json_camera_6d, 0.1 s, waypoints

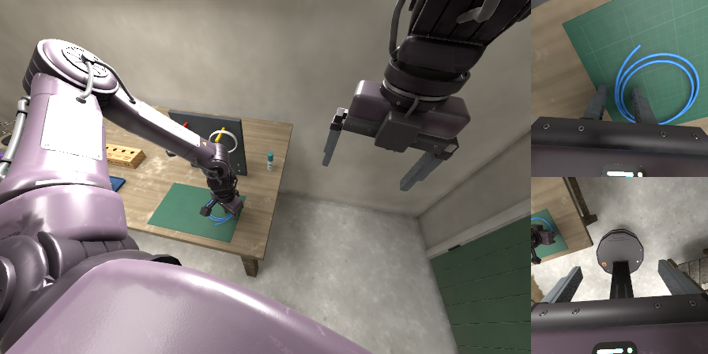R 159 -13 302, 0 64 77, 90 33 -27, 110. L -132 138 722, 0 63 77, -79 -48 39, 36. Base. Camera 1483, 0 -63 -77
{"right": {"position": [0.159, -0.013, 0.302], "rotation": [0.429, -0.697, 0.574, 0.903, 0.330, -0.274], "gripper": 0.110}, "left": {"position": [-0.132, 0.138, 0.722], "rotation": [-0.618, 0.609, -0.497, -0.786, -0.477, 0.394], "gripper": 0.036}, "base": [0.000, 0.000, 0.000]}

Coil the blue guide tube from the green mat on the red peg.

{"right": {"position": [0.159, -0.013, 0.302], "rotation": [0.429, -0.698, 0.574, 0.903, 0.331, -0.273], "gripper": 0.110}, "left": {"position": [-0.131, 0.138, 0.721], "rotation": [-0.622, 0.605, -0.497, -0.783, -0.480, 0.396], "gripper": 0.002}, "base": [0.000, 0.000, 0.000]}
